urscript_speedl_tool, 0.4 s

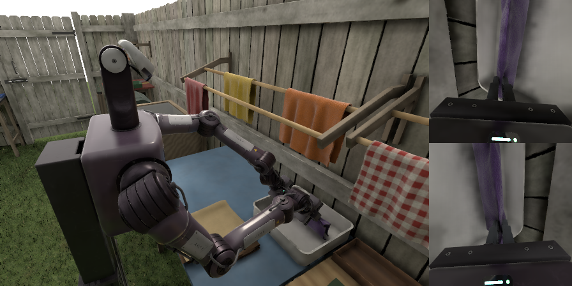R 417 698 708, 59 74 32, 65 -67 35, 7. L 346 698 842, 59 74 32, -65 67 -35, 8. Base. Camera 811, 0 44 90, 100 1 0

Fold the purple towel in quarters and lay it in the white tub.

speedl(in_tool([0.002, -0.074, -0.005, 0.33, -0.02, 0.01]), a=5) # right
rq_move(244) # right
speedl(in_tool([-0.001, 0.076, -0.005, -0.32, -0.01, 0.01]), a=5) # left
rq_move(244) # left
set_base([0.000, 0.000, 0.000])
